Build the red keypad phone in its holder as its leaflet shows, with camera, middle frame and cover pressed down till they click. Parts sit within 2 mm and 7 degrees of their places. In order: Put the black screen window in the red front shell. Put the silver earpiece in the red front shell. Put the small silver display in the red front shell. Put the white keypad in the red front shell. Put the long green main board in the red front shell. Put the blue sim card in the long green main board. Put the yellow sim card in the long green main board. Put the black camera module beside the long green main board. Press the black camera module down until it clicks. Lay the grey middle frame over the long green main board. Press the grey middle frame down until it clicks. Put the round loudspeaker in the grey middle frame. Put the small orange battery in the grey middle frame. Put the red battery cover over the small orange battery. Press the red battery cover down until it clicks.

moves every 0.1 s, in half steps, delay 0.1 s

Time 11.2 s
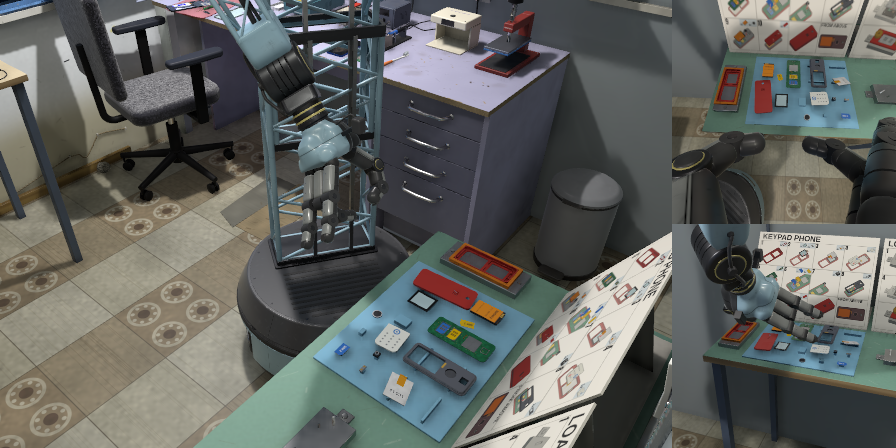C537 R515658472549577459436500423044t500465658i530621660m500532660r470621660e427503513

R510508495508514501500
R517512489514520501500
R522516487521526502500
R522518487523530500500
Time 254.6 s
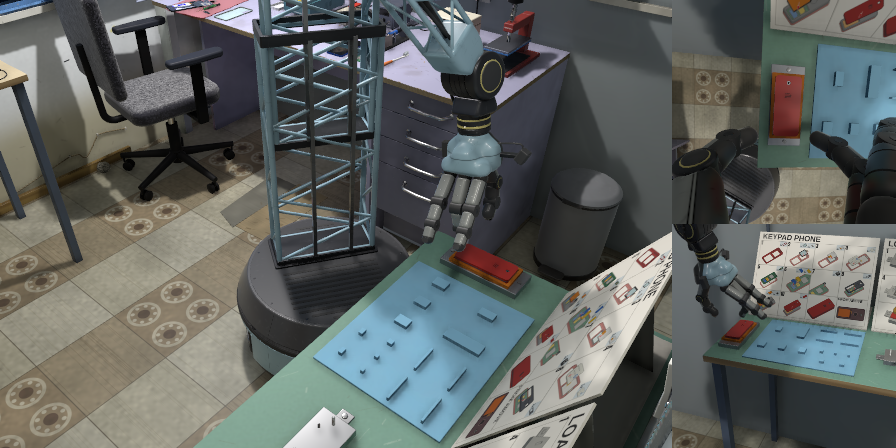C537 R569670486515595473437488423075t500449676i530622659m500547676r470625656e485517485

R478458545467500481500
R476458544467500481500t500497499
R478460541469500481500
R483470532475502486500
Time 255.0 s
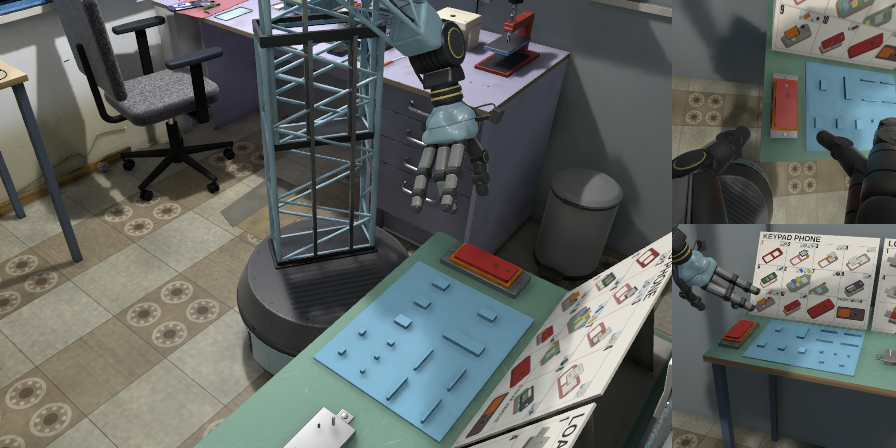C537 R565662494526586455436480426090t500442676i530622659m500555678r470625656e472524487

R488480521484502492500
R494492510491500496500
R499500504496500499500
hold
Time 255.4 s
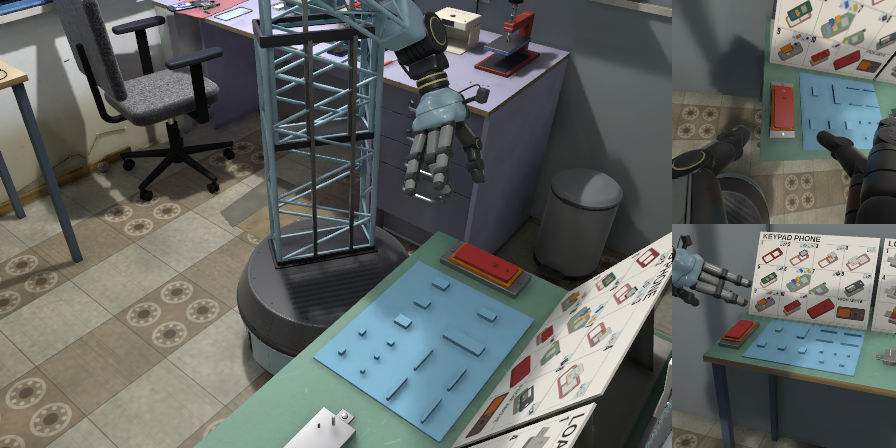C537 R563658498530579447434477428090t500443676i530622659m500556678r470625656e464531488

hold
hold
hold
hold
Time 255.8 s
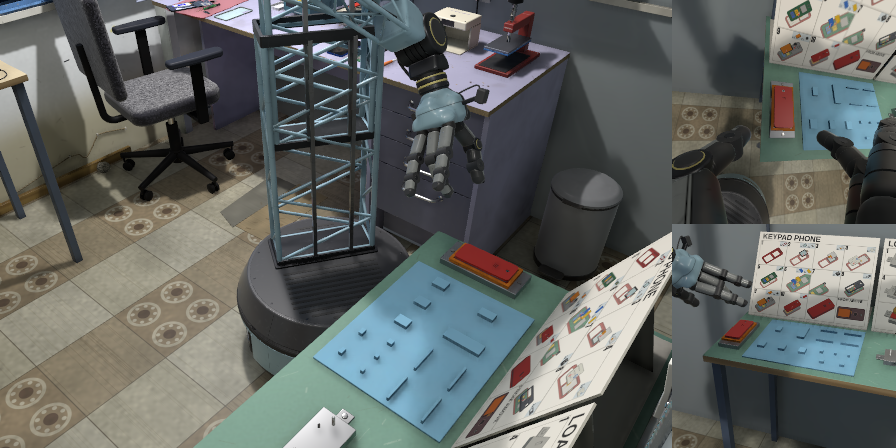C537 R563658497530579446434477429090t500443676i530622659m500556678r470625656e464532488

hold
hold
hold
hold
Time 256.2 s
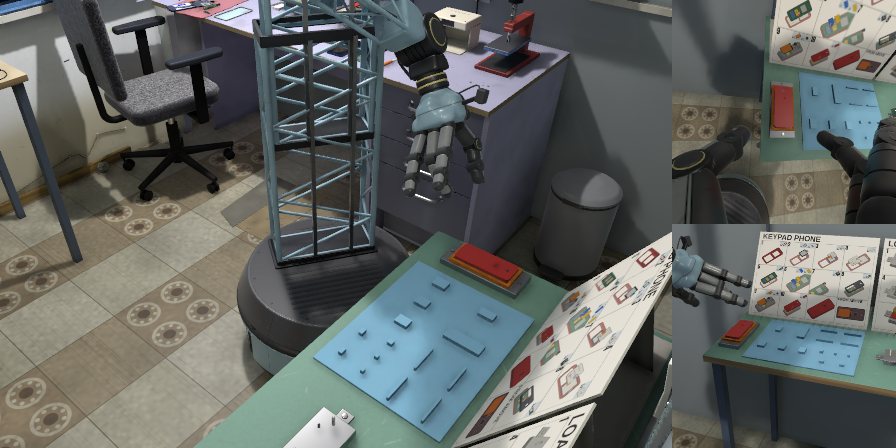C537 R563658497530579446434477429090t500443676i530622659m500556678r470625656e464532488

done
